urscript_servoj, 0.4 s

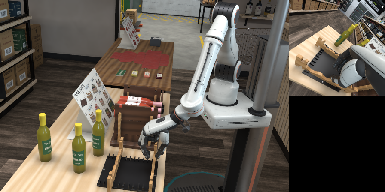R joints -48 28 121 -82 44 116, 500 303 121, 2 -2 -100, 94 -33 3, 20, tips 21 46 177, 34 87 178, 8 88 178, -14 57 94, -30 55 84. Torso joints 584. Base. Camera 796 1380 897, -20 -89 -41, -98 19 6
servoj([-0.8332, 0.4859, 2.1080, -1.4294, 0.7691, 2.0184])
rq_move(217)
set_thumb([0.021, 0.046, 0.177])
set_index([0.034, 0.087, 0.178])
set_middle([0.008, 0.088, 0.178])
set_ring([-0.014, 0.057, 0.094])
set_little([-0.030, 0.055, 0.084])
set_torso([0.584])
set_base([0.000, 0.000, 0.0000])

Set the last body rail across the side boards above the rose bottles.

servoj([-0.8320, 0.5533, 2.1020, -1.5143, 0.7165, 2.1362])
set_ring([-0.014, 0.057, 0.093])
